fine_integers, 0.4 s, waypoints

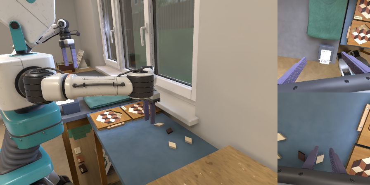R 517 -254 53, 0 1 -100, 18 98 1, 40. L 399 347 316, 0 0 -100, 0 -100 0, 128. Base. Camera -97 -848 505, 64 69 -33, 72 -69 -6
51666,-25373,5319,-2849,-31277,-136,3966,39942,34713,31565,31406,3,-18,12800,0,0,0

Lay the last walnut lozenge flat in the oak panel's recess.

55289,-34379,3898,-2069,-31381,-40,3966,39952,34696,31622,31409,-8,-12,12800,2,0,2
